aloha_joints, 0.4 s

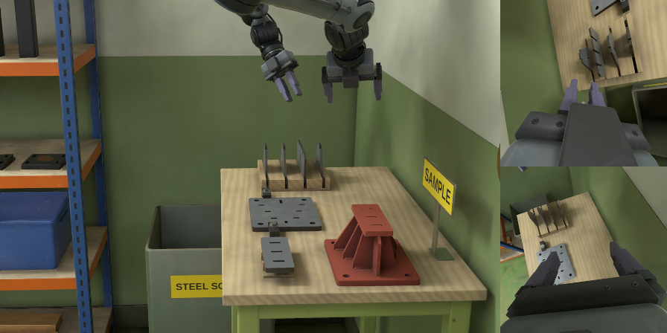R joints 36 44 -62 99 -43 -11 -143, 467 -79 312, 23 64 -74, 97 -23 10, 94. L joints -11 60 -19 89 -41 7 -42, 382 376 224, 36 -53 -77, -74 34 -58, 25. Torso joints 774. Base. Camera 171 -1547 594, 4 96 -29, 100 -5 0
[-0.193, 1.044, -0.328, 1.558, -0.712, 0.121, -0.727, 0.26, 0.628, 0.769, -1.090, 1.727, -0.749, -0.194, -2.498, 1.00, 0.774, 0.000, 0.000, 0.000]

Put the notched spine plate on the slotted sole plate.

[-0.141, 0.903, -0.246, 1.517, -0.894, -0.045, -0.133, 0.26, 0.628, 0.769, -1.090, 1.726, -0.748, -0.193, -2.498, 1.00, 0.774, 0.000, 0.000, 0.000]
